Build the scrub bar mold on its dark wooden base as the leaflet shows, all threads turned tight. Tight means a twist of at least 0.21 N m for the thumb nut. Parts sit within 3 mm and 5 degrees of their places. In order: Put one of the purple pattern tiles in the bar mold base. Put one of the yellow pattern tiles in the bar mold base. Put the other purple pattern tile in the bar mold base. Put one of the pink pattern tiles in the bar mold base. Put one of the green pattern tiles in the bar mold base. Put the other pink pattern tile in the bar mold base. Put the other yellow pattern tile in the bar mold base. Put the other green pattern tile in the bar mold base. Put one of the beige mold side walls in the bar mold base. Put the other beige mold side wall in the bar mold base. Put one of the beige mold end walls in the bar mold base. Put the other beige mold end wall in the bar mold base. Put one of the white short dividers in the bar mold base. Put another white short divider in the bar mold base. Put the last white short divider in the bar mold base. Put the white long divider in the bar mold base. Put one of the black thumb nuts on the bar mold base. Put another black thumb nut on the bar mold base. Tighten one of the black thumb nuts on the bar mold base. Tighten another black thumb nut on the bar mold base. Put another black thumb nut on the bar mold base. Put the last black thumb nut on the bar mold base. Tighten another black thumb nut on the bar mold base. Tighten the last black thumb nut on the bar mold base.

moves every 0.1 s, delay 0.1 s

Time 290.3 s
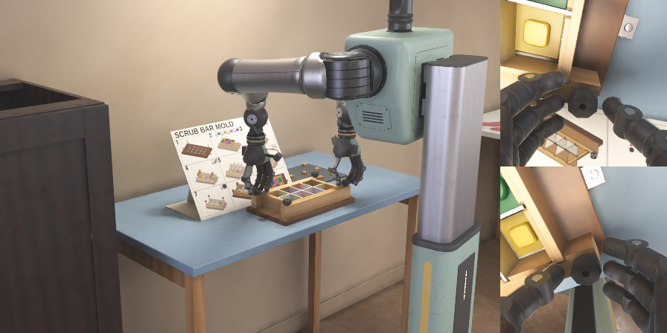C517 R577686817501600499587499550034t500474645i523524646m500525647r477524646e628578856 L501686799500600500444500417034t500526645i523475646m500475647r477475646e487584732

R501499498500443500500 L501499498500446500500e501502501
R501499498500442500500 L501499498500447500500e501499501
R501499498501442500500 L501499498500463500500
R501499498501444500500 L501499499500485500500e502498502
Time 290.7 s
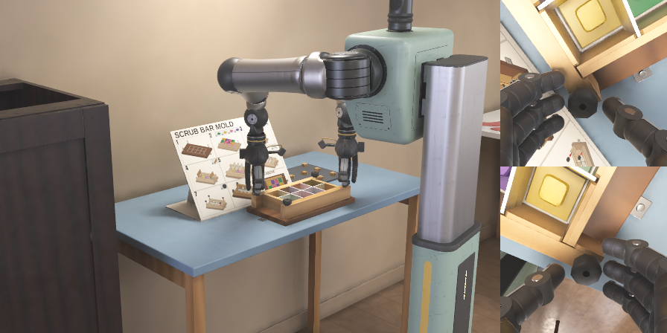C517 R578686817502600500519500598034t500474645i523524646m500525647r477524646e626576856 L501686798500600500518500402034t500526645i523475646m500475647r477475646e487584732

R501499498500461500500
R501499499500485500500
hold
R500499499500500500500
